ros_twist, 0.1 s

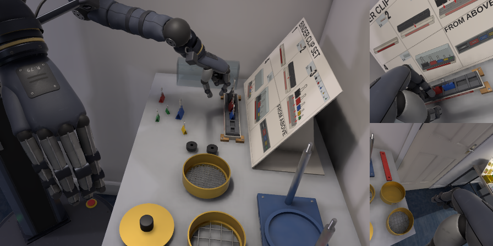R 506 43 1128, 0 0 -100, 100 0 0, 96, tips 15 -12 123, 21 106 124, 4 106 125, -13 107 122, -28 104 102. L 262 540 902, 5 5 -100, -46 -89 -7, 9, tips 15 -30 125, 15 -64 125, 6 -44 75, -10 -40 66, -21 -39 59. Base. Camera 824 -30 1436, -60 49 -64, 61 79 3

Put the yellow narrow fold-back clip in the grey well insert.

right_twist: {linear: {x: 0.000, y: 0.000, z: 0.000}, angular: {x: 0.00, y: 0.00, z: 0.00}}
right_gripper: {position: 0.096}
right_thumb: {thumb_x: 0.000, thumb_y: 0.000, thumb_z: 0.000}
right_index: {index_x: 0.000, index_y: 0.000, index_z: 0.000}
right_middle: {middle_x: 0.000, middle_y: 0.000, middle_z: 0.000}
right_ring: {ring_x: 0.000, ring_y: 0.000, ring_z: 0.000}
right_little: {little_x: 0.000, little_y: 0.000, little_z: 0.000}
left_twist: {linear: {x: -0.031, y: -0.228, z: -0.044}, angular: {x: -0.11, y: 0.08, z: 0.48}}
left_gripper: {position: 0.010}
left_thumb: {thumb_x: 0.000, thumb_y: 0.000, thumb_z: 0.000}
left_index: {index_x: 0.000, index_y: 0.000, index_z: 0.000}
left_middle: {middle_x: 0.000, middle_y: 0.000, middle_z: 0.000}
left_ring: {ring_x: 0.000, ring_y: 0.000, ring_z: 0.000}
left_little: {little_x: 0.000, little_y: 0.000, little_z: 0.000}
cmd_vel: {linear: {x: 0.000, y: 0.000}, angular: {z: 0.00}}
